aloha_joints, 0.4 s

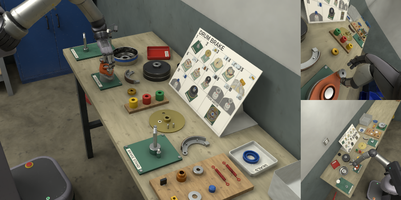R joints 128 12 21 98 116 71 -27, 473 -202 119, 0 0 -100, -21 -98 0, 36, tips 12 15 104, 20 64 105, 5 64 105, -9 34 55. Torso joints 834. Base. Camera -157 -1414 898, 47 66 -59, 82 -58 0
[2.233, 0.216, 0.363, 1.711, 2.020, 1.236, -0.471, 0.45, 0.012, 0.015, 0.104, 0.020, 0.064, 0.105, 0.005, 0.064, 0.105, -0.009, 0.034, 0.055, 0.834, 0.000, 0.000, 0.000]

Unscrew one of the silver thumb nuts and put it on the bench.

[1.999, 0.270, 0.382, 1.264, 2.537, 1.512, 0.017, 0.45, 0.012, 0.015, 0.104, 0.020, 0.064, 0.105, 0.005, 0.063, 0.105, -0.009, 0.034, 0.055, 0.835, 0.000, 0.000, 0.000]
